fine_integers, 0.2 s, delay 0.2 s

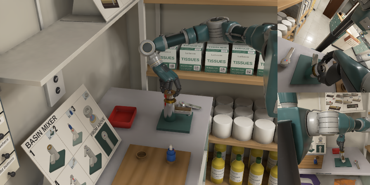R 474 -281 1038, 0 0 -100, -95 32 0, 45, tips 14 17 124, 24 77 126, 7 77 125, -10 42 56, -22 42 51. Base. Camera 209 979 1753, 27 -83 -48, -96 -28 -5
47394,-28064,103840,18352,-25493,-78,4524,1367,1685,12440,2438,7674,12554,659,7744,12547,-964,4217,5612,-2195,4219,5107,0,0,0

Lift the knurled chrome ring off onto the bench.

46841,-26967,107806,16777,-26743,-14,3080,1767,4285,11840,2262,6381,12325,588,6387,12160,-1064,4316,5612,-2136,4146,5166,-6,1,1
